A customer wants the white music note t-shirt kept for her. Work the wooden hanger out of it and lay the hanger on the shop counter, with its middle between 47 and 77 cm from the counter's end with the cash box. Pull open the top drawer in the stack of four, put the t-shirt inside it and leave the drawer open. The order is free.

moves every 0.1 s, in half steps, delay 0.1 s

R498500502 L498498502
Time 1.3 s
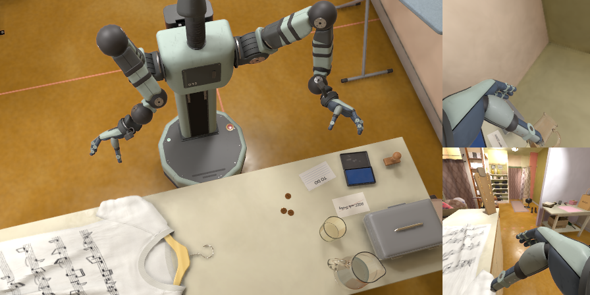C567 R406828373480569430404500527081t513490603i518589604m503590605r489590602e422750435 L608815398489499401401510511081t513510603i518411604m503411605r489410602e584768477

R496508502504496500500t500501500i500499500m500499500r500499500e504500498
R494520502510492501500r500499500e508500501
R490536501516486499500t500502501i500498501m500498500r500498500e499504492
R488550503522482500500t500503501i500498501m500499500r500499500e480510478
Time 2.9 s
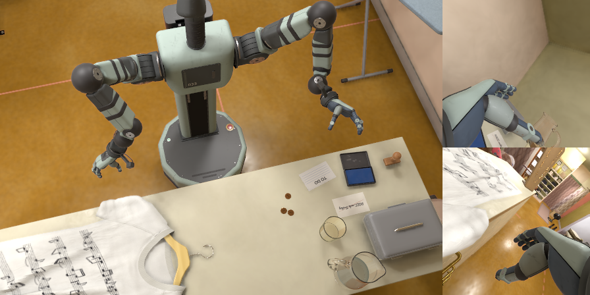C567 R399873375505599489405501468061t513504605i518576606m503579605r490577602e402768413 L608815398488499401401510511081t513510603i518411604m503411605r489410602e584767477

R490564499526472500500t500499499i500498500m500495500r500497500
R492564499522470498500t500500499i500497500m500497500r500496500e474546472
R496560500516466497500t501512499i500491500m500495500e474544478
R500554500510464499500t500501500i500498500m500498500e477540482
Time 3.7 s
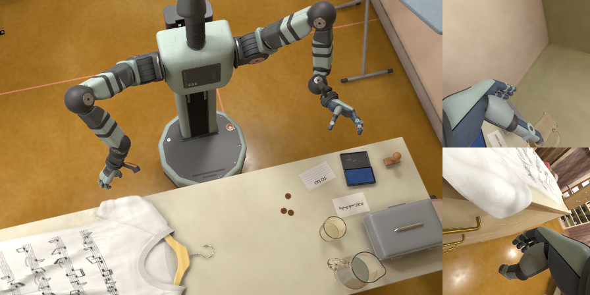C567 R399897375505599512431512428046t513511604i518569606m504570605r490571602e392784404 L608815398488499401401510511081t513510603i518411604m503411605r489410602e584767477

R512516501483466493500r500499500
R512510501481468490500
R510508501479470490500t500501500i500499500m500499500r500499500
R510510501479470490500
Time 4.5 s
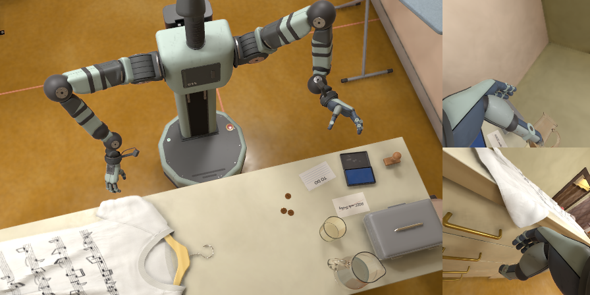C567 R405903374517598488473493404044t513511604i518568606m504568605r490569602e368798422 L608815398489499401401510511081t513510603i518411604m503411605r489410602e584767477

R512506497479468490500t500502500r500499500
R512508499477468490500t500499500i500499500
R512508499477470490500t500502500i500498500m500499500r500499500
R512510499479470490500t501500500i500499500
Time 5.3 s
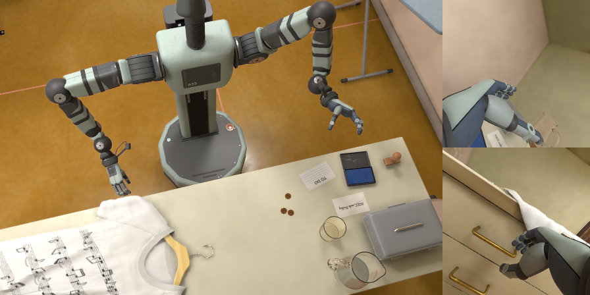C567 R411907372541587471515463408041t513513604i518566606m504567605r489567602e360818431 L608815398488499401401510511081t513510603i518411604m503411605r489410602e584767477

R512510499481470490500t500502500i500498500r500498500
R510510499481470490500t499500500i500499500r500499500
R510506499483476493500t500501500m500499500r500499500
R508504501486482495500
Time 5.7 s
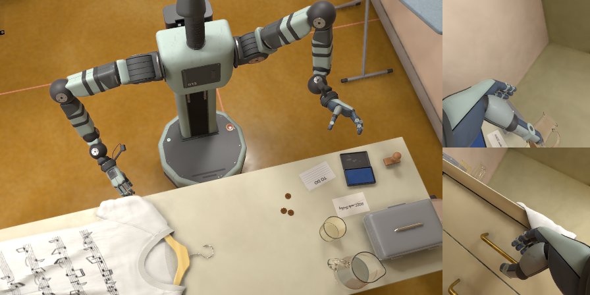C567 R414909371553579469531448420039t512514604i517564606m504566605r490566602e359830437 L608815398488499401401510511081t513510603i518411604m503411605r489410602e584767477

R506502500492488497500
hold
hold
hold
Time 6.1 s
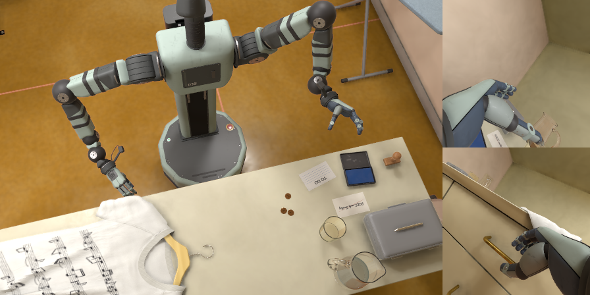C567 R415910370556576469535444425038t513514604i517564606m504565605r490565602e359835440 L608815398489499401401510511081t513510603i518411604m503411605r489410602e584767477

hold
hold
R500498504
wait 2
R502500500i500499500
R513508487t500502500i500498500m500499500r500499500
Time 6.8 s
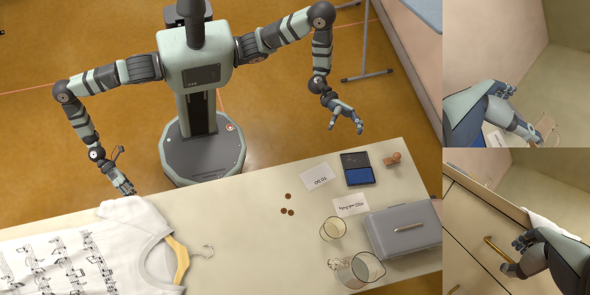C567 R415910371556576469535444425038t513514604i517564606m504565605r490565602e359834440 L608815398489499401401510511081t513510603i518411604m503411605r489410602e584767477

R524516474t500507499i500495499m500498499r500497500
R533524467t500502500i500498500m500497500e514566521
R535528465t500504500i500497500m500498500r500497500e522578520
R530526472t501511498i500493499m500496500r500498500e523566516
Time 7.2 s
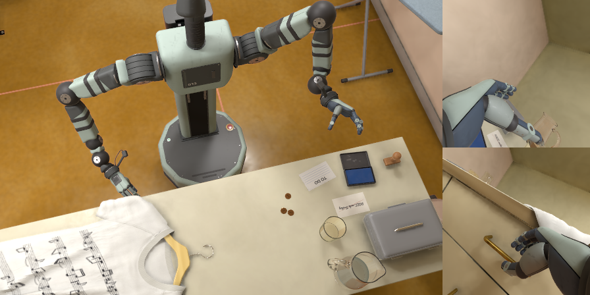C567 R419913366557576469535444425031t513518604i517561605m504563605r490563602e360843442 L608815398489499401401510511081t513510603i518411604m503411605r489410602e584767477

R524522482t500501500i500498500m500498500r500497500e521552510
R521522490t500499500i500499500e521544508
R519520493t499495501i500503500m500499500e520538506
R510512497e514524503
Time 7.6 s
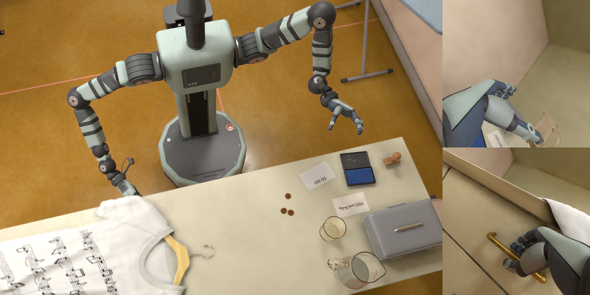C567 R425919361557576469535444425024t513522604i517557605m504560605r490559602e365856445 L608815398489499401401510511081t513510603i518411604m503411605r489410602e584767477

Ri500501500 L500500502
R500500496r499503500
Rt500501500m500499500r499500500
Rt500505500i500496500m500496500r499497501
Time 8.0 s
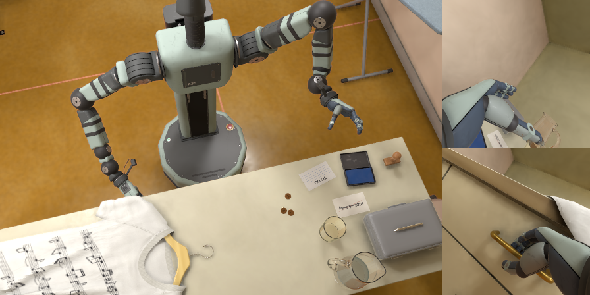C567 R426920360557576469535443425027t512520604i517559605m504559605r490556601e367859446 L608815398489499401401511511081t513510603i518411604m503411605r489410602e584767477

hold
Rt500505500i500496500m500496500r500496501
Rt500504500i500496500m500496500r500495500
Rt500504500i500496500m500496500r500495500
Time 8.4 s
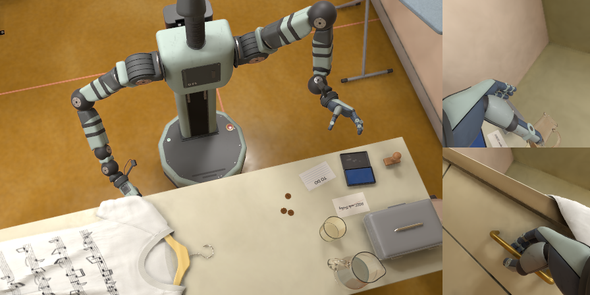C567 R427921360556576469535443425017t513525604i517555605m504554605r490551602e367859445 L608815398489499401401510511081t513510603i518411604m503411605r489410602e584768477

Rt500504500i500496500m500496500r500494500
R500498504t500504500i500496500m500496500r500495500
Rt500504500i500496500m500496500r500495500
Rt500504500i500496500m500496500
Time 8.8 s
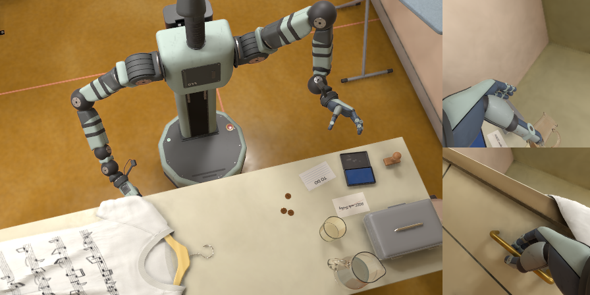C567 R427921360556576469535444425008t513530604i517550605m504549605r489545602e367859445 L608815398489499401401510511081t513510603i518411604m503411605r489410602e584767477

Rt500504500i501500500m500496500
Rt500504500i500501500m500496500
Rt500505500m500496500
Rt501509497i499493498m500499499
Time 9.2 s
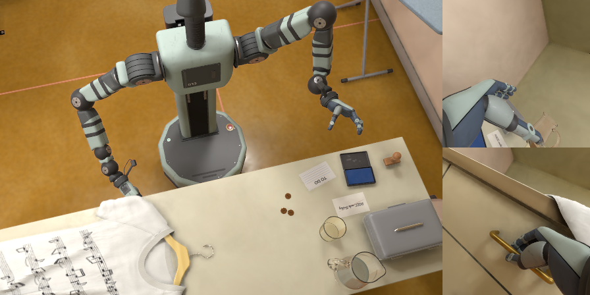C567 R427921360556576469535444425001t513534605i518550606m504544605r489542602e367859445 L608815398488499401401510511081t513510603i518411604m503411605r489410602e584767477

Rt502515493i499488496m500498498
Rt502515493
Rt501515493i500488496m500497499r500498500
Rm500497499
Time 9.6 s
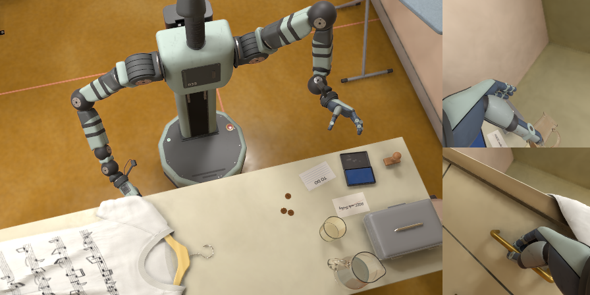C567 R427921360556577469535444425000t513538603i517547605m504543604r489542602e367859445 L608815397488499401401510511081t513510603i518411604m503411605r489410602e584767477

Rt501515493i500488496
R500494502500500500500t502519491i499486494m500496498
Rt502522489i498484493m500496498
R500494506t503527484i498481491m500495497
R494494522t504530481i499480490m501494497
R489494541t505530481i502479490
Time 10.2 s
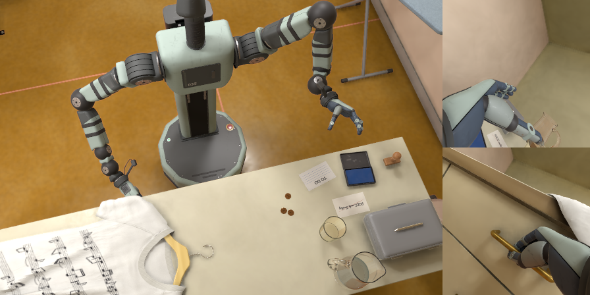C567 R426921360556577469535444425000t513539603i515547605m503540603r489540602e367859446 L608815397489499401401510511081t513510603i518411604m503411605r489410602e584767477

R483494565
R479492583
R478492593
R478494593
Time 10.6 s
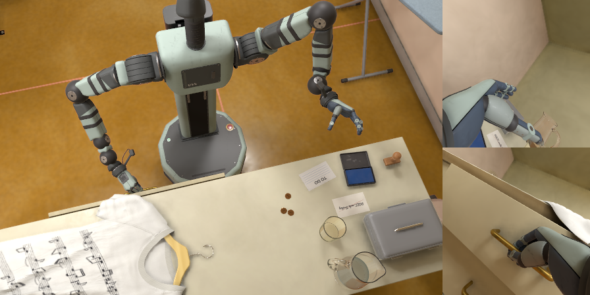C567 R422921374556577469535444425000t514540603i516547605m505539602r489540602e363853451 L608815397488499401401511511081t513510603i518411604m503411605r489410602e584767477

R478494593
R478494593
R480494593
R480494593
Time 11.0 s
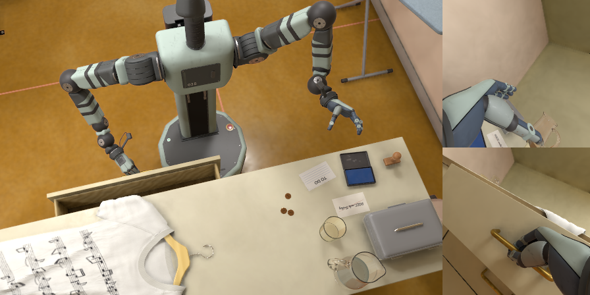C567 R417921393556577469535444425000t514540603i516547605m505539602r489540602e359844458 L608815397489499401401511511081t513510603i518411604m503411605r489410602e584767477

R480494595
R480494595
R480494595
R480496595
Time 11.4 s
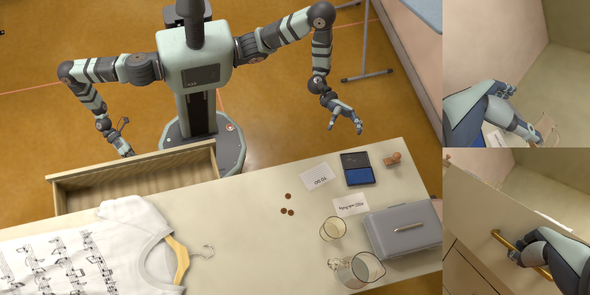C567 R412921412556577469535444425000t514540603i516547605m505539602r489540602e358839463 L608815397489499401401511511081t513510603i518411604m503411605r489410602e584767477

R480496595
R483496589
R486496573
R492496555
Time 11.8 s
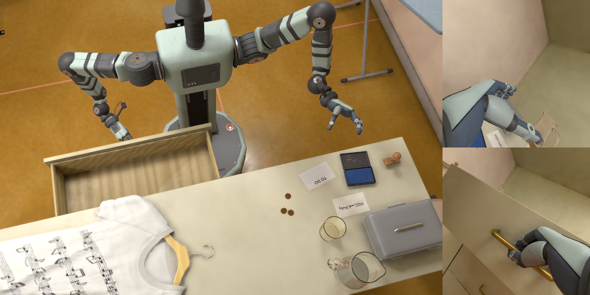C567 R408921430556577468534444425000t514540603i516547605m505539602r489540602e358836471 L608814398489499401401511511081t513510603i518411604m503411605r489410602e584767477

R499496532
R503494514
hold
hold
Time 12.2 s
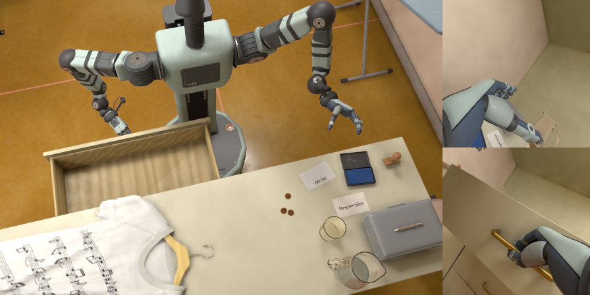C567 R406921434556577468535444425000t514540603i516547605m505539602r489540602e359835474 L608815398489499401401511511081t513510603i518411604m503411605r489410602e584767477

R505496506500498500500
hold
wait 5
R502498502
hold
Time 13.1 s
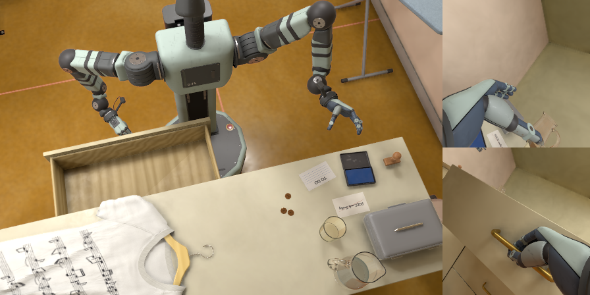C567 R406921434556576469535444425000t514540603i516547605m505539602r489540602e359835474 L608814397489499401401511511081t513510603i518411604m503411605r489410602e584767477

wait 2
R502498502
hold
R502498502
Rt504528481i500479490
Rt504527481i500480490
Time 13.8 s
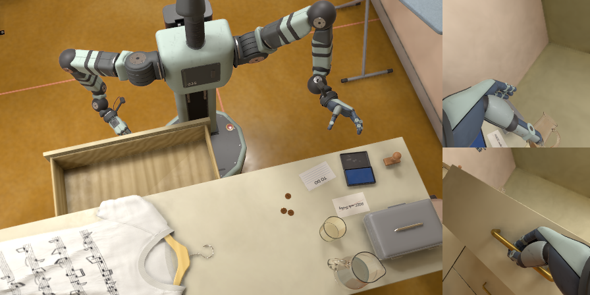C567 R406921434556576469535444425000t514540602i517547605m505539602r489540602e359835474 L608815398489499401401511511081t513510603i518411604m503411605r489410602e584768477

Rm499496498
hold
R502498502t503526482
Rt503525482
Rt502516489i500488495m500499499 L500502500500500498500
Rt500502497i501499500m499500500 L491506493501504492500
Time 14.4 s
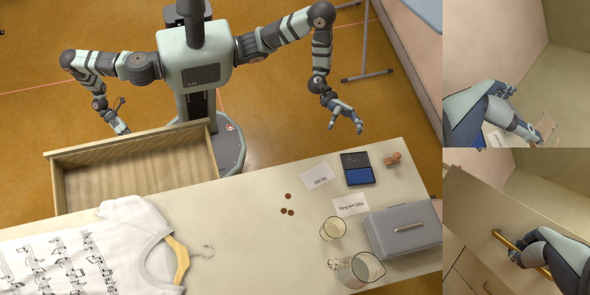C567 R406921434557576469535444425000t514541601i517547605m504537602r489540602e359836474 L608815398489499401401511511081t513510603i518411604m503411605r489410602e584767477

Rt500497499i500503501m500501500 L479510484503508484500r500501500
Rt499497500i500503501m500502501r500501500 L468516473506510474500t500499500i500501500m500501500e541546515
Rt499498500r500502500 L461520467507512468500i500501500m500501500r500502500e549558514
Rt499498500i500502500m500503501 L457522464507514466500t500498501i500502501m500502500r500502500e546560506
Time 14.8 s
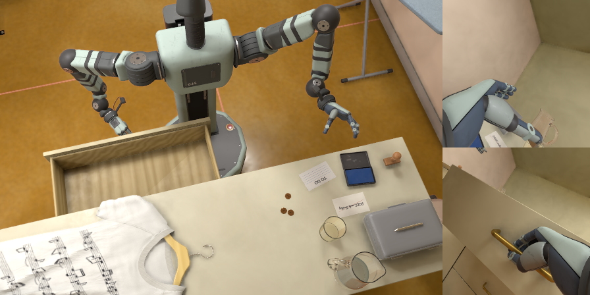C567 R407921434557576469535444425000t514537601i517550606m504537601r489540602e359836474 L603817394484503401404522516081t513510603i518412604m503411605r489411602e590774478

R498496504t499496501i500503500m500505501r500504500 L453522464509516467500e536558505
R491484507t499489502i500506499m500508501r500507500 L451522462509516465500e528550498
R485470515t498485503i500509500m500512502r500516501 L451520462509516465500m500501500e521544492
R476456518t499485502i500508499m500515501r500512500 L453520462509514465500m500501500e514532479
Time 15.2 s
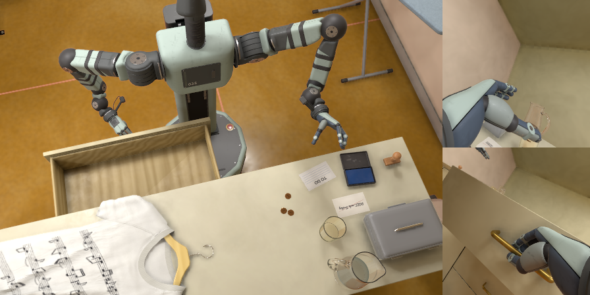C567 R406920435556577469535444425003t513533602i517553606m504543603r490545602e359834474 L593822386475514404415544528081t513508604i518413605m503412605r490413602e598786478

R470442520t499491502i500504500m500513501r500508499 L453520464507514464500t500499500i500501500m500502500r500501500e510524471
R475430514498498504500t500496501i501500500m500508501r500504499 L451522464507516466500e508526475
R481424509496496506500i500499500m500502501 L453522462509516467500t500499500i500501500m500502500r500502500e502516474
R488428505498496506500e496442455 L457520464509514469500m500501500e501502484
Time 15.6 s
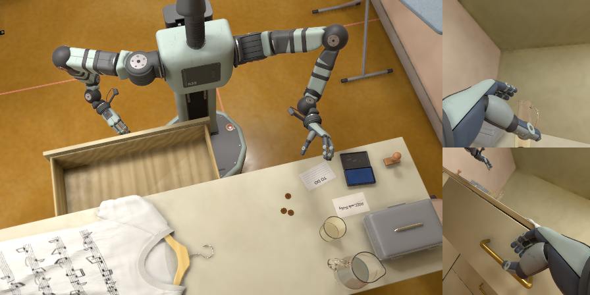C567 R400908438555577469537444426029t512519604i518560606m503560605r489557602e356824468 L582827377470526408432562539080t513507604i518415605m503414605r490413602e601793473

R488430503498498506500i500499500e502434480 L459518467506512470500t500499500i500501500m500501500e490492455
R488426503496498506500t500501500e508420501 L456518468506514470500r500501500
R486422501495496508500e518404522 L453518464507516466500t500498500i500501500m500501500
R491422489495494510500e525404512 L453520464507514466500i500501500m500501500r500501500
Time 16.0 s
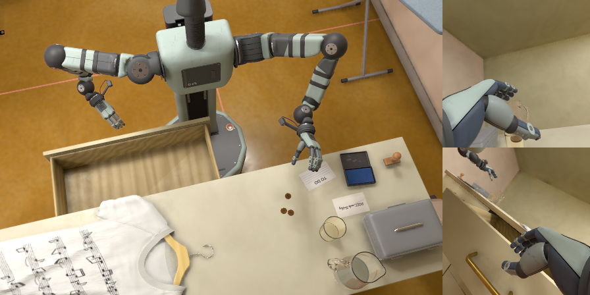C567 R397892439552579469541445427027t512519604i518559606m504559605r489559602e356809462 L572832369469538413453573549078t513506604i518416605m503415605r490415602e599792464

R498424476493494511500e531406494 L453518464509514467500i500501500m500501500r500501500
R510440455493492515500e530422480 L453520462509514465500i500501500m500502500r500501500
R517458437493490517500 L451520460509516465500t500499500i500501500m500501500r500501500
R524474428493490517500 L449520460507516466500m500502500r500502500
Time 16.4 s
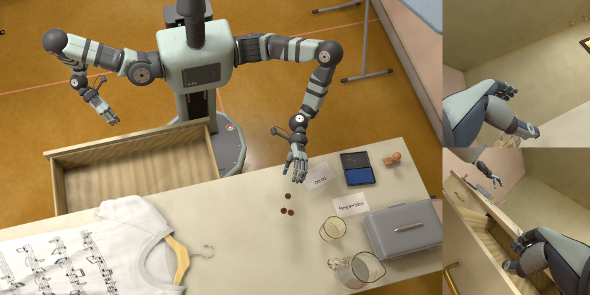C567 R397877433546583468550446432027t512520604i518559606m504559605r489559602e363789461 L562837361472551419479579557075t513504604i518417605m503417605r490416602e593788453

R528484426493492515500 L449520462507514466500t500498500i500501500r500501500
R530488426491492515500 L451520464509514467500i500501500r500502500
R528488426491492517500 L451520466509514465500m500501500
R530488426493492517500e512484475 L449518464507514464500i500501500m500501500
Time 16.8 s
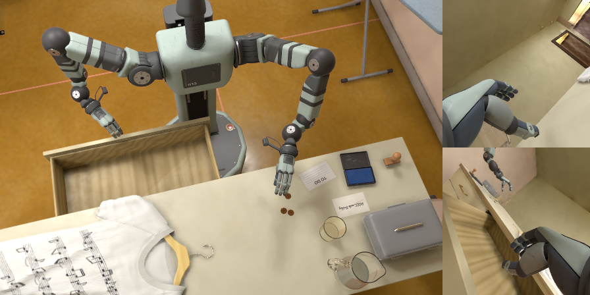C567 R402873417538587467561450439027t512520604i518559606m504559605r489559602e367781456 L551842352478562425506578563071t513502604i518419605m503418605r490418602e583784443

R530490426493492517500r500501500e510488475 L451520464507514466500t500499500m500501500r500501500
R532490426493492517500e508492477 L451522462509516467500i500501500m500502500r500501500
R536490429491490517500t500499500i500501500m500501500e506496478 L451520462509516467500t500498500m500501500r500501500
R540490431490490519500r500501500e504500474 L451518464509514465500i500501500m500502500r500502500
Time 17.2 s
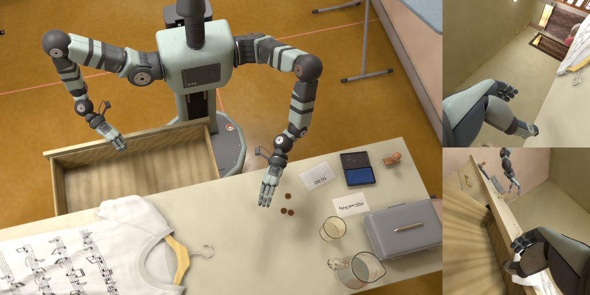C567 R408872400528589465571456445027t512520604i518559606m504559605r489560602e369778451 L540848344487571431533569564069t513501604i517420605m503419605r490419602e571780434

R544490431490490519500e502502472 L451520464507514464500
R547490434490490519500t501498500i500502500m500502500r500502500e503504468 L449520464507514466500i500502500
R549492436490490519500t501499500i500501500m500501500r500501500e501508464 L449522464509514467500t500499500i500501500m500501500r500501500
R553492438490490521500t500497500i500503500m500503500r500502500e503510458 L451520464509514465500i500501500m500501500r500501500
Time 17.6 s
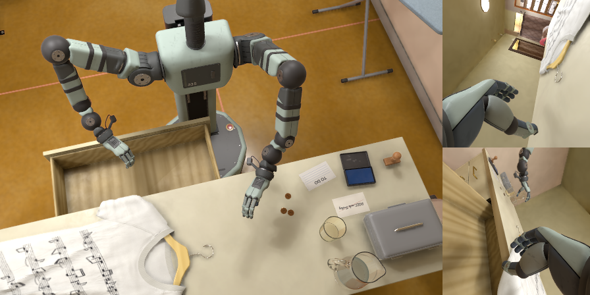C567 R416871384518590461581464454029t512519604i518560606m503560605r489561602e370778445 L529853336499577436556553563066t513500604i517421605m503421605r490421602e557779427

R555492440490490521500t500499500i500501500m500501500r500501500e504512454 L453520464507514466500t499498500m500501500r500501500
R546492456493492515500t500496500i500503500m500503500r500503500e505510460 L462516473506512474500i500501500m500501500r500501500
R532494475495494510500t500497500r500503500e502510474 L475510484503508484500t500499500i500502500m500501500r500501500
R523496486495496508500e480534496 L485506493501504488500m500501500
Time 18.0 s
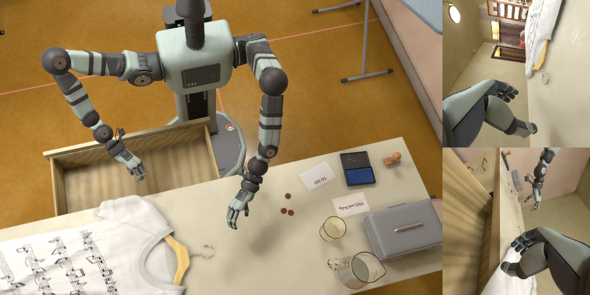C567 R426870371508590457589474462034t513516604i518562606m503562605r489563602e371780436 L519857328512579440573534559064t512498604i517422605m504422605r490422602e544781421

R521496486496498506500e453572516 L486504495501504488500i500501500
R513496485498498506500e440606527 L483502491503504488500
R515498483497498508500t500501501r500499500e444634518 L483506489503506488500t500499500m500501500r500501500
R536498477497492512500t500498501i500503500m500503500r500502500e470654475 L474514480503508484500
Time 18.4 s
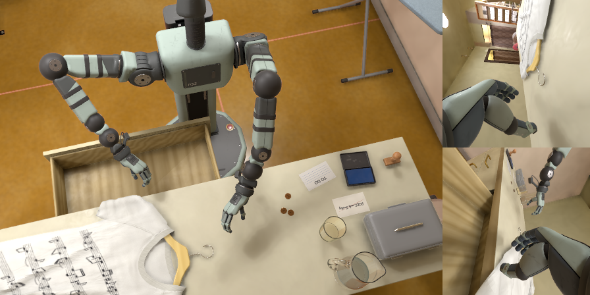C567 R430869367504589455591478464038t512514604i518564606m503564606r489565602e363794439 L516859326517579440578526557062t513498604i517423605m504423605r490422602e539782420

R559500465495488518500t500501500i500500499m500500499r500499500 L461526465506512474500
R564500457492490521500t500497500i500503500m500503500r500503500 L452542452506512472500i500501500m500501500r500501500e463568467
R559500461492490521500t500501500i499500500m500501500r500501500e550602406 L452558444504508478500e475596462
R553498470495490518500t500497500i500503500m500503500r500503500e550552422 L464556451503504488500e478602468
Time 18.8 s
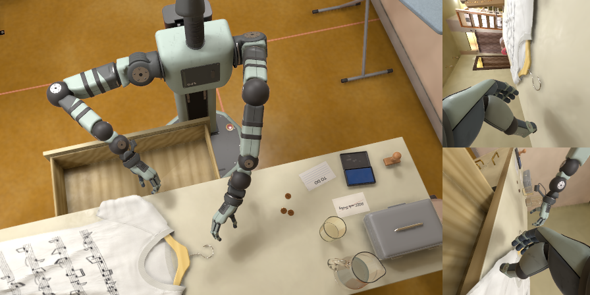C567 R440869359498587451595486471039t512514605i518565605m503565605r489565602e362826428 L508865318525577442585511551061t513497604i517424605m504424605r490423602e531791415

R539498483495494514500t500496500i500503500m500503500r500504500e537522445 L477542466
R523496494r500503500e523508468 L487522483
R508496501498498504500
L500498504498500500500
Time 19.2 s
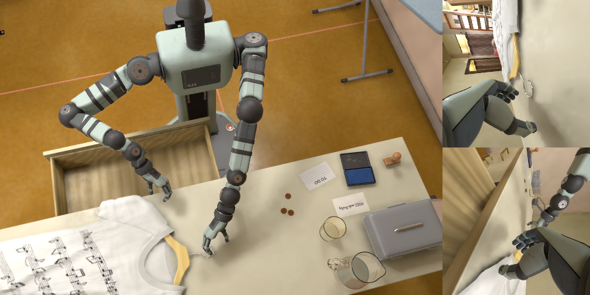C567 R448869353492585448597495476046t512510605i518569606m503569605r489570602e370833415 L502875309528577443587505550061t513497604i517424605m504424605r490424602e527808410

R500500504500500500500
hold
hold
hold
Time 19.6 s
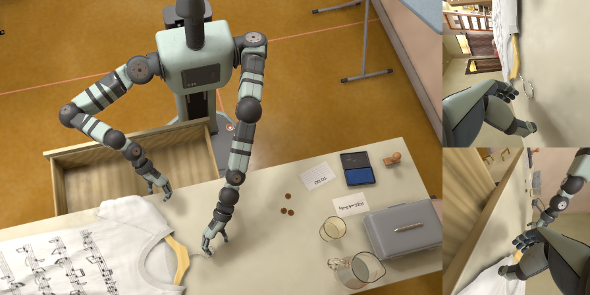C567 R448869354491585447597495477048t512509605i518569606m503569605r489570602e370833415 L501875309528576442587505550061t513497604i517424605m504424605r490424602e527809410

L504496506
L504494506
R502498502
hold
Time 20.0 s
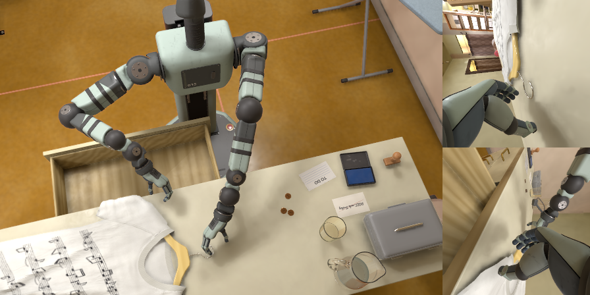C567 R448869354492585447597495477048t512509605i518569606m503569605r489570602e370833415 L502875309528576442587505550061t513497604i517424605m504424605r490424602e527808410

hold
L502514504500498498500
L500526504502496496500
L500528504
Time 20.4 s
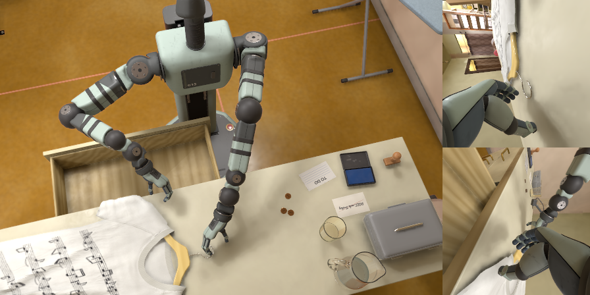C567 R448869353491585447597495477048t512509605i518569606m503569605r489570602e370833415 L502877309530576443586504551061t513497604i517424605m504424605r490424602e527809410

L500522504500498498500
L500518504
L502514504
L504506504500500500500
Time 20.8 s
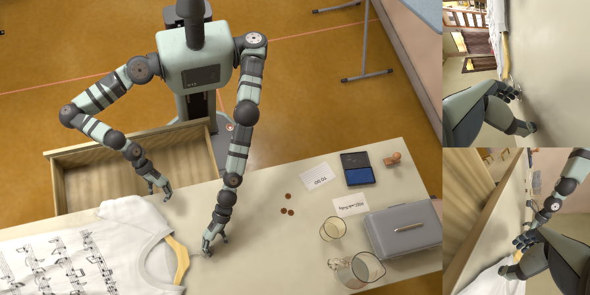C567 R448869353492585447597495477048t512509605i518569606m503569605r489570602e370833415 L501882309532576443586503552061t513497604i517424605m504424605r490424602e525813409

L504504504
hold
Li501501500
L506504504
L515504511i502501500
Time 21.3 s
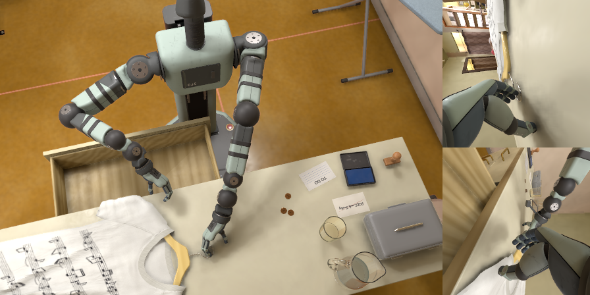C567 R448869354492585447597495477048t512509605i518569606m503569605r489570602e370833415 L501882309531576443586503552061t513497604i517424605m504424605r490424602e525814409

L529504518
L540502523
L550502528
L562502533i502504501
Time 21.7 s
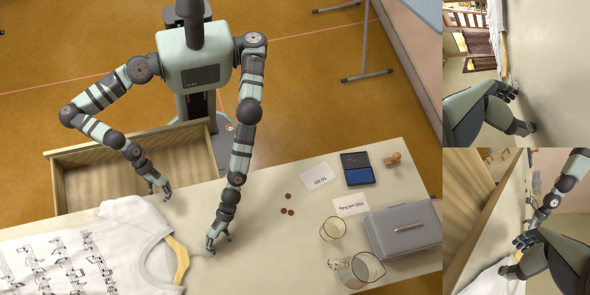C567 R448869353492585447597495477048t512509605i518569606m503569605r489570602e370833415 L506882311531576443586504552062t512497604i517422605m504424605r490424602e528810410

L569504538i501506501
L575504540
L575504540i501508501
L575504540i501508501
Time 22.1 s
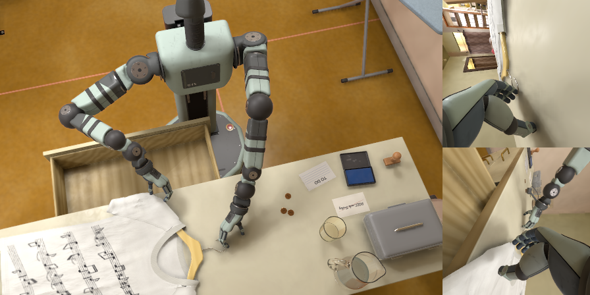C567 R448869354492585447597495477048t512509605i518569606m503569605r489570602e370833415 L519882318531576443586504552062t512497604i518421605m504424605r490424602e537802411

L573504538i501508501e549484512
L565504535e541486511
L554504528i501507500e531492509
L533504519i501507500
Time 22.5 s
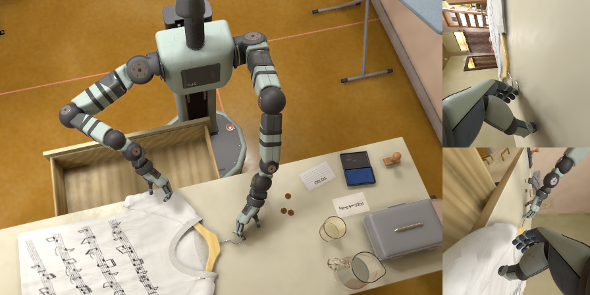C567 R448869354492585447597495477048t512509605i518569606m503569605r489570602e370833415 L533882325531576443586504552061t512497604i518424606m504424605r490424602e546797414

hold
hold
hold
hold
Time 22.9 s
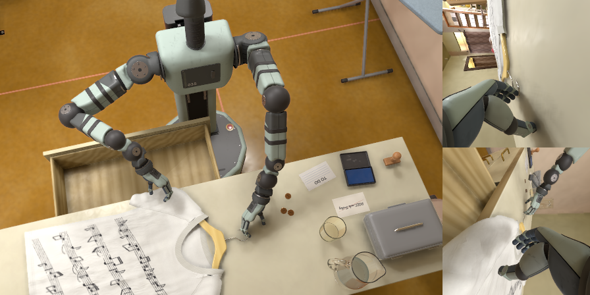C567 R448869354492585447597495477048t512509605i518569606m503569605r489570602e370833415 L536882327531576443586504552060t513497604i517425605m504424605r490424602e548796415

Li501504500
hold
L504502504
R506502502 L496488502
R508504503 L482474499i502504501
R510508503 L457462490502502502500i501501501
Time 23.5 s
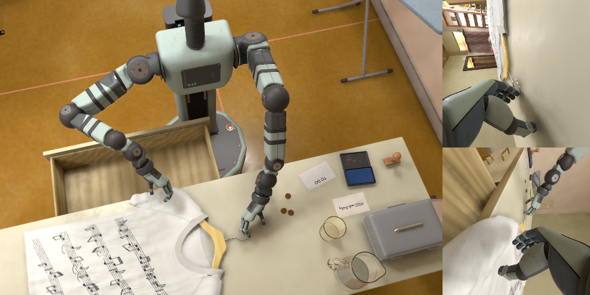C567 R449870353492585447597495477048t512509605i518569606m503569605r489570602e370833415 L536880326532576444585503552058t513497604i518428605m504424605r490424602e548795415

R510510501e509502491 L433462485506506502500i499497500
R512512501e507500491 L417476479508510505500i499496499
R512510501500502500500e509500489 L410492475507512507500
R514510501e509500489 L414502475507512507500
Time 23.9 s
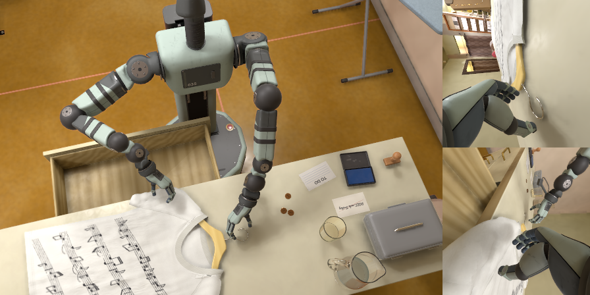C567 R451872353491585448597495476048t512509605i518569606m503569605r489570602e371834413 L520875322526580445588503547060t513497604i518426605m504424605r490424602e541793414

R514510501e507498491 L424502478507510507500
R510508501 L439498485506508504500
R508504503 L456498492504506502500
L478498498502504502500
